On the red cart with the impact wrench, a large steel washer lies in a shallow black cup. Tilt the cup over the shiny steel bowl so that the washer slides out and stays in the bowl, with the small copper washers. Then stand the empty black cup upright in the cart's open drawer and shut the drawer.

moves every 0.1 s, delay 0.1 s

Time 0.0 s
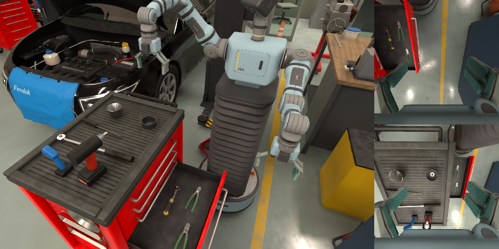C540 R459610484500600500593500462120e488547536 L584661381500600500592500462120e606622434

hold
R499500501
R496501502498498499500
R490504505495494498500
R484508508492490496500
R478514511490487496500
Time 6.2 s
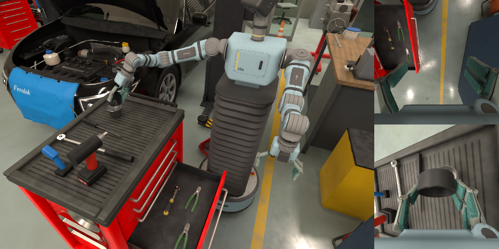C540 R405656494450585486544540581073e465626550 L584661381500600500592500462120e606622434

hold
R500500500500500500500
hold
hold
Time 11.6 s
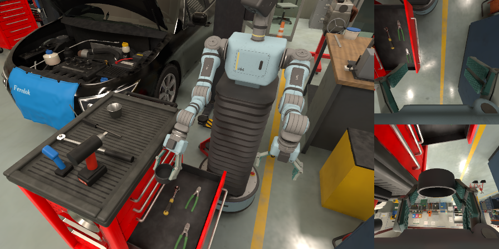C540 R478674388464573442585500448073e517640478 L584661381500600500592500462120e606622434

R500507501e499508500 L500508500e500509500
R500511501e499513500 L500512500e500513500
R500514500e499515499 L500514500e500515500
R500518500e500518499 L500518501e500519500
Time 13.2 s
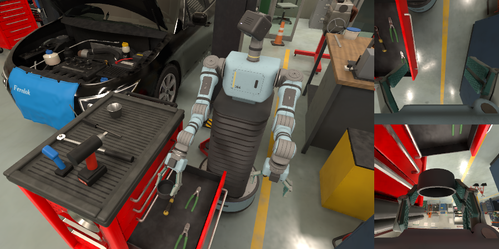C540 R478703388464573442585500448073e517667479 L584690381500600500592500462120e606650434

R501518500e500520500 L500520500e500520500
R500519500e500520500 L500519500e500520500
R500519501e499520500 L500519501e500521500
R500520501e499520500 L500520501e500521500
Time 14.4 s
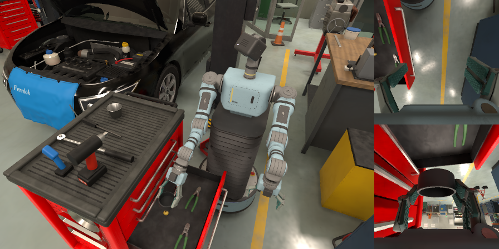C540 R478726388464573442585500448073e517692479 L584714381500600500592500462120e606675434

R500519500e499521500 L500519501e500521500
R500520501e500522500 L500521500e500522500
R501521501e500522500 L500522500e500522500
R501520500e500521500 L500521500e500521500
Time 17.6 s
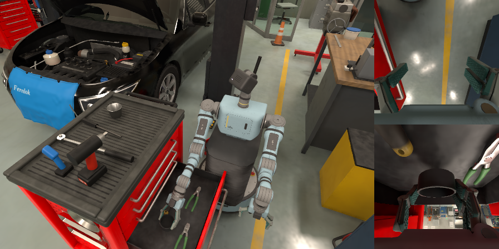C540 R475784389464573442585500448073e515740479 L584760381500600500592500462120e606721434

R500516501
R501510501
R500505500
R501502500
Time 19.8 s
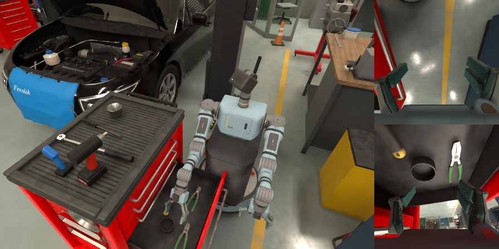C540 R488768391482585451585488448087e516732475 L584760381500600500592500462120e606721434

R560473508509490482460
R563481508509488483468
R566487509508487483468
R565495508507487484500
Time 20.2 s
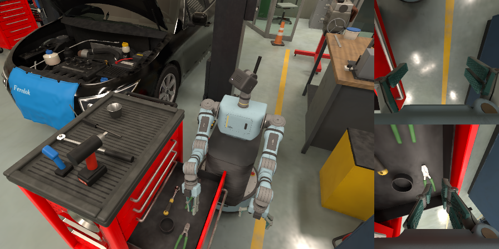C540 R508758394506591460586475456022e520725471 L584760381500600500592500462120e606721434

R565503508505488484500
R559514507504490485500
R550524506504494486500
R536529505503497488500
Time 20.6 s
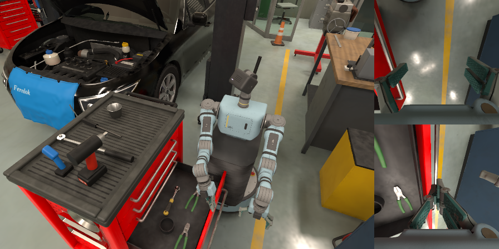C540 R537758398533590471585458469000e528725470 L584760381500600500592500462120e606721434

R523530504502500490500
R506523505501502494500
R494516507501502498500
R481508510502501503500
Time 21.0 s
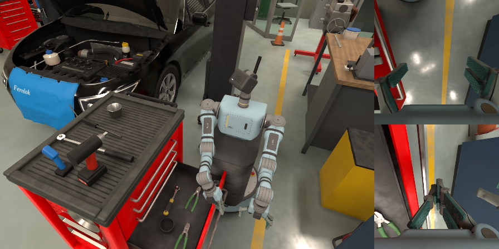C540 R547769399545586475580449468000e530731472 L584760381500600500592500462120e606721434

R473504512503500508500
R466501515506500514500
R457502518508500520500
R451502520510500523500
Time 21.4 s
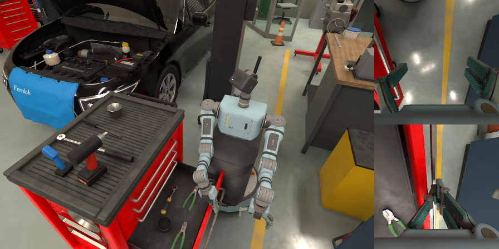C540 R538771404536591478584459466000e528734474 L584760381500600500592500462120e606721434

R449501521510500525500 L500499501
R447500522512500528500
R448500523512500529500
R449499522512500528500
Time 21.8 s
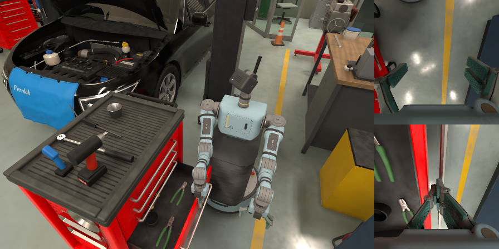C540 R518772412502600492592495462000e528733473 L584760381500600500592500462120e606721434

R448499522513501529500 L500500500
R449499521513501529500
R450500521513500528500
R450501521513500528500
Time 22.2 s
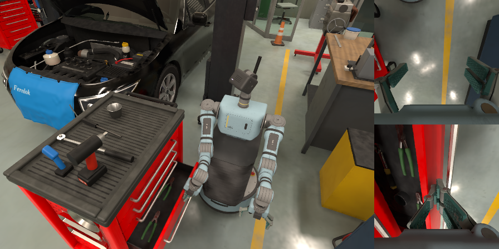C540 R497772421463593508586537464000e529733473 L584760381500600500592500462120e606721434

R451501520512500527500
R457501518510500523500
R464501515508501519500
R473501511506501514500
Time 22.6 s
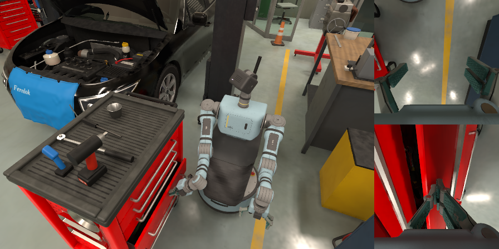C540 R478773429433571523565571473000e527736475 L584760381500600500592500462120e606721434

R480501508504500510500
R487501505502500506500
R492501503501500503500
R496501501
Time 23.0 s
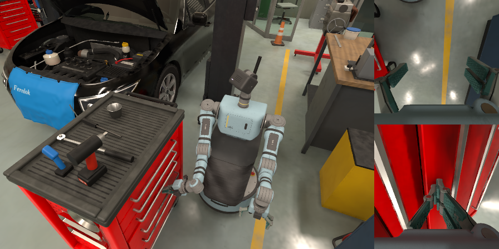C540 R469773432423557528553582478000e525736475 L584760381500600500592500462120e606721434

L499500500
R499500500500500500500
hold
hold
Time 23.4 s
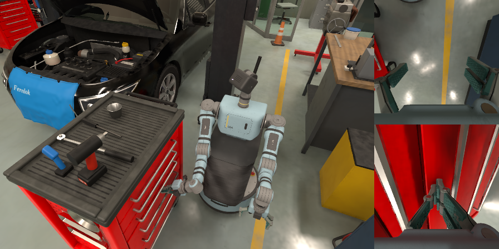C540 R468773432422556528552583479000e525736475 L584760381500600500592500462120e606721434

R496500502
R493500503
R493500503
hold
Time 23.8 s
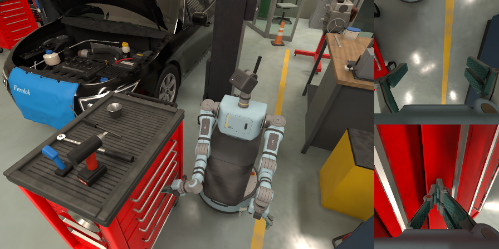C540 R467773433422556528552583479000e524736475 L584760381500600500592500462120e606721434

hold
R504500499499500497500
R511498496498499494511 L500499501
R522496490495499490500
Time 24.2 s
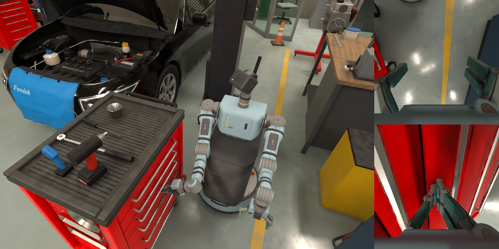C540 R467773433423557528553582478000e524737476 L584760381500600500592500462120e606721434

R530493485493499486540
R536489479491499480540 L500500500
R538486476490500477540
R539486474489500476540
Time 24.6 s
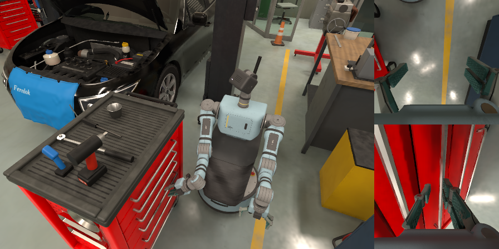C540 R478770427435573521568568472036e527734474 L584760381500600500592500462120e606721434

R539487475490500477540
R533490479492499481540
R524493485494500486533
R513496492496500491500
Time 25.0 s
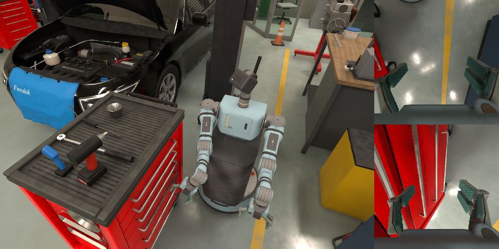C540 R493765418459591510584542466104e526724470 L584760381500600500592500462120e606721434

R505498497
hold
hold
L501500500
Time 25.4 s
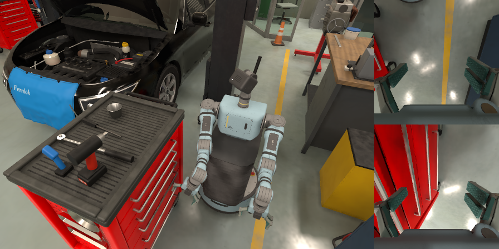C540 R496764416466594507587534464120e526722470 L584760381500600500592500462120e606721434

hold
hold
hold
hold
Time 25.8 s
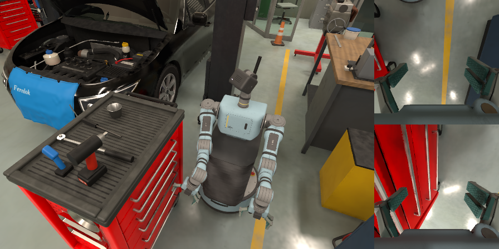C540 R496764416466594507587534464120e526722470 L584760381500600500592500462120e606721434

hold
hold
hold
hold
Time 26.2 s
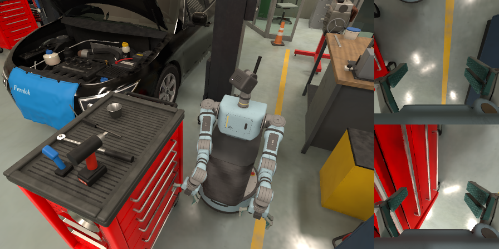C540 R496764416466594507587534464120e526722470 L584760381500600500592500462120e606721434

hold
hold
hold
hold
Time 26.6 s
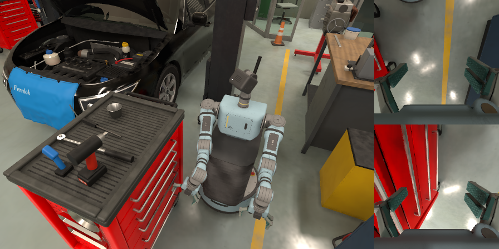C540 R496764416466594507587534464120e526722470 L584760381500600500592500462120e606721434

done
